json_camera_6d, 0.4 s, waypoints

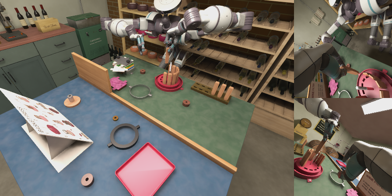R -38 -358 1082, 22 97 -2, 23 -7 -97, 24, tips 21 27 153, 22 89 154, 8 54 93. L 148 -342 984, -29 75 59, 47 65 -60, 0, tips 21 -43 152, 25 -69 154, 8 -56 78. Base. Camera 660, 1 -74 -67
{"right": {"position": [-0.038, -0.358, 1.082], "rotation": [0.948, -0.211, 0.240, 0.230, -0.071, -0.971], "gripper": 0.024, "thumb": [0.021, 0.027, 0.153], "index": [0.022, 0.089, 0.154], "middle": [0.008, 0.054, 0.093]}, "left": {"position": [0.148, -0.342, 0.984], "rotation": [0.836, -0.106, 0.539, 0.468, 0.651, -0.598], "gripper": 0.000, "thumb": [0.021, -0.043, 0.152], "index": [0.025, -0.069, 0.154], "middle": [0.008, -0.056, 0.078]}, "base": [0.000, 0.000, 0.000]}

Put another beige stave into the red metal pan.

{"right": {"position": [-0.038, -0.358, 1.082], "rotation": [0.948, -0.212, 0.240, 0.229, -0.071, -0.971], "gripper": 0.023, "thumb": [0.022, 0.027, 0.153], "index": [0.022, 0.089, 0.155], "middle": [0.008, 0.054, 0.093]}, "left": {"position": [0.149, -0.288, 1.033], "rotation": [0.835, -0.108, 0.539, 0.470, 0.650, -0.597], "gripper": 0.000, "thumb": [0.023, -0.060, 0.147], "index": [0.027, -0.052, 0.148], "middle": [0.008, -0.056, 0.078]}, "base": [0.000, 0.000, 0.000]}
